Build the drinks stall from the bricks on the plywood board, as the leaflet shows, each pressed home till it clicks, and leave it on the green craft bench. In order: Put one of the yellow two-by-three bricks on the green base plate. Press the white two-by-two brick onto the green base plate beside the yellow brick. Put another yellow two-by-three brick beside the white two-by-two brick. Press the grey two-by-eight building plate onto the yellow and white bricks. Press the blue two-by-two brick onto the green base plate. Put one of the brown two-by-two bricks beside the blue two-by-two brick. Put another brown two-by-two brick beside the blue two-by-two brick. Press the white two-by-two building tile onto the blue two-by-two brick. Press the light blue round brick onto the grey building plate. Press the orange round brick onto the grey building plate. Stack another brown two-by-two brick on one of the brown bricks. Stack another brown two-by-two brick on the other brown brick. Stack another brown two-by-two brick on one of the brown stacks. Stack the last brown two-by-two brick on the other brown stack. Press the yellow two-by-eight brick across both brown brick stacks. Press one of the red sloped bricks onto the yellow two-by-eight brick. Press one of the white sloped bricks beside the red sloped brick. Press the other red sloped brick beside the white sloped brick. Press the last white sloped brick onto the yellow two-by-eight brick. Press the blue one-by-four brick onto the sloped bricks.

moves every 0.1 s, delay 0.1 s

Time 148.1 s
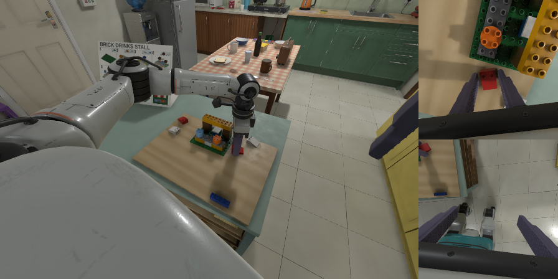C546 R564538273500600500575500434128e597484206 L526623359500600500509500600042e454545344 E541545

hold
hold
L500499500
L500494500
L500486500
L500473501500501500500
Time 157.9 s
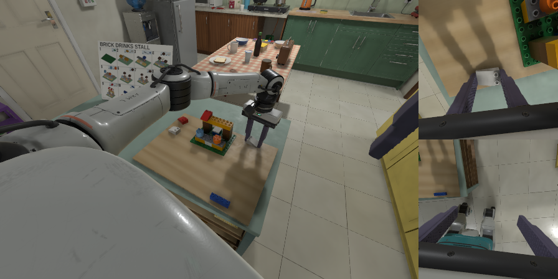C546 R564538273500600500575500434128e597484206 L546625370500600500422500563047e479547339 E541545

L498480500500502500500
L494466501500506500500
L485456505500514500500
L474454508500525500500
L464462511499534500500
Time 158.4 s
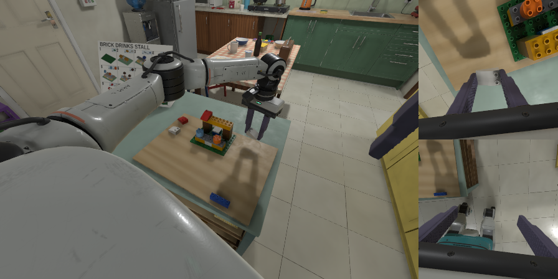C546 R564538273500600500575500434128e597484206 L543611371500600501429500571047e474540341 E541545

L458475513499539501500
L456488514499542501500
L456497513499543501500
L457501513500543500500
L459504513500541500500e467499499
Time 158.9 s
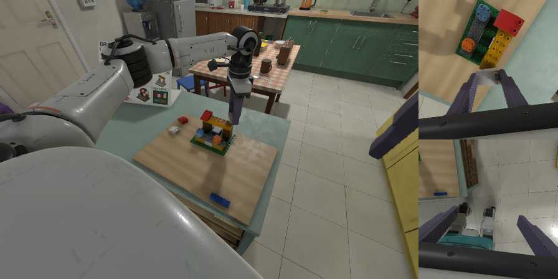C546 R564538273500600500575500434128e597484206 L521599377500600500495500600047e453535345 E541545

L466505511500534501500e475498498
L476505507500524501500
L486504504500514500500
L494502502500506500500
hold
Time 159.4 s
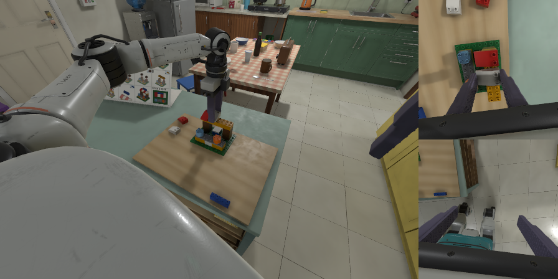C546 R564538273500600500575500434128e597483206 L505601382500600500548500588047e440535344 E541545

L500501500
hold
hold
hold
L500502501
L499503501
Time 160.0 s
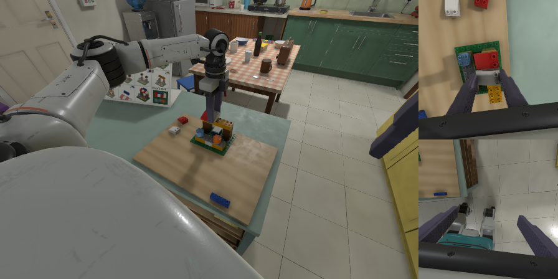C546 R564538273500600500575500434128e597483206 L505602382500600500549500587047e440535344 E541545

L499504501
L499503500
L500502500
L501501501
L500501501
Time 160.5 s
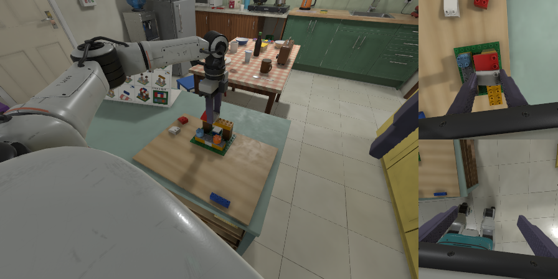C546 R564538273500600500575500434128e597483206 L504603383500600500549500587047e440536344 E541545

hold
L499504500
L499507500499500501500
L500510500
L499512500
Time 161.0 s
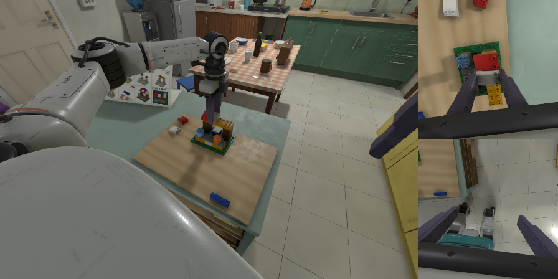C546 R564538273500600500575500434128e597484206 L505603383500600500549500587047e440536344 E541545

L499510500
L499509500
L499506500
L499502500
L499501500
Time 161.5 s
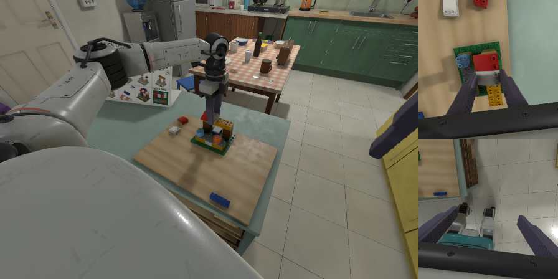C546 R564538273500600500575500434128e597484206 L505604383500600500549500587047e441537344 E541545

L500501500500500500500
hold
hold
L500501500500500500511
hold
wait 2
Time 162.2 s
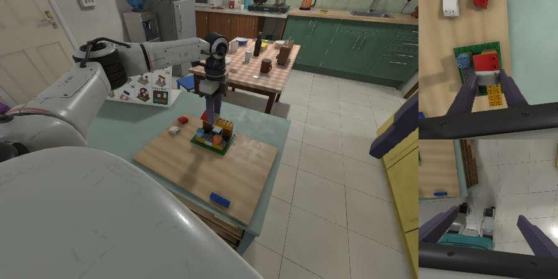C546 R564538273500600500575500434128e597483206 L505604383500600500549500587055e441536344 E541545

hold
hold
L500497500
L500493500
L500487500
L500481500
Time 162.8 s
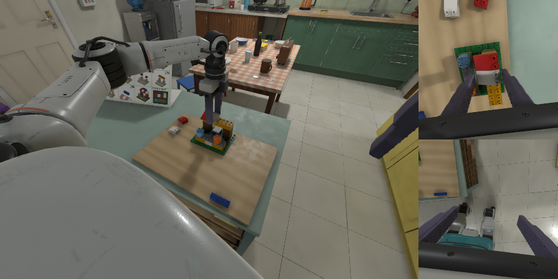C546 R564538273500600500575500434128e597483206 L504602383500600500549500587058e441536344 E541545

L498482501500498500500
L495489503500495500500
L487496508500488500500
L477499515500479500500
L469500521500471500500
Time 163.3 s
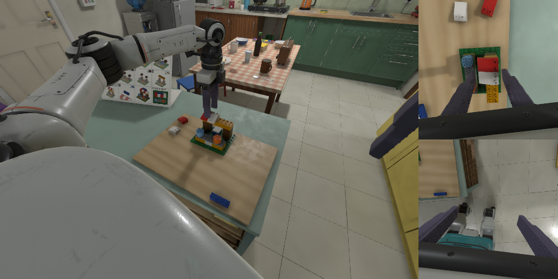C546 R564538273500600500575500434128e597483206 L500596385500600500536500593058e439534344 E541545

L464500524500467500500
L462501525500465500500
L461503526500464500500
L462512525500465500500
L464525524501467501500
